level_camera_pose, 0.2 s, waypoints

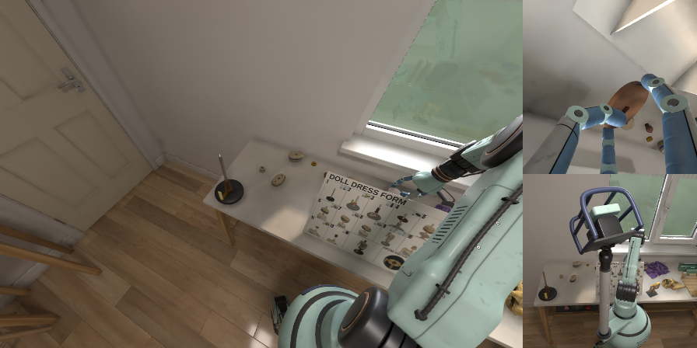R 582 635 377, -20 98 4, -92 -20 33, 66, tips 0 13 128, 49 25 154, -49 25 154. Base. Camera 790, 0 79 61, 100 0 0
R645659344480598504408480533066t500500500i500500500m500500500 B500500500

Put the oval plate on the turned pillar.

R636653352482598505412481543051i493499500m507499500
